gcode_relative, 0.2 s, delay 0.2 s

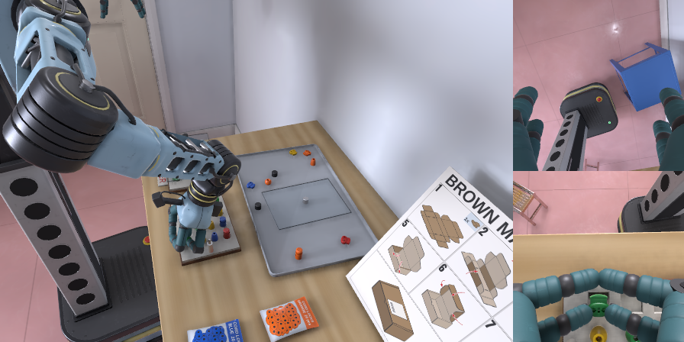R 175 -405 32, -43 8 -90, 16 99 1, 0, tips 19 -6 109, 19 7 108, -19 13 110, -19 -13 110. L 276 478 247, 0 0 -100, 93 -38 0, 112, tips 19 66 131, 19 -66 131, -19 -66 131, -19 66 131. Base. Camera 99 -921 660, 34 68 -65, 90 -45 1

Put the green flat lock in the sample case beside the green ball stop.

T1 G91 G1 X0.7 Y0.1 Z-4.9
